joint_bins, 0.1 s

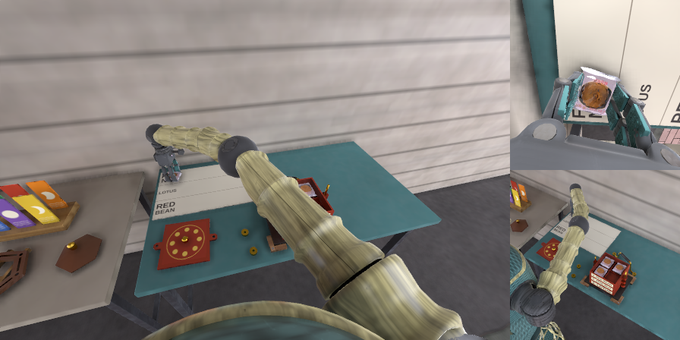R joints 90 -16 64 33 112 76 -34, 910 268 35, 0 -1 -100, -99 16 0, 51. Torso joints 618. Base. Head -10 41. Camera 133 -15 694, 74 -13 -66, -17 -98 0

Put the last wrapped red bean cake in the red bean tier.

130 129 129 131 128 129 130 113 128 128 128 128 128 128
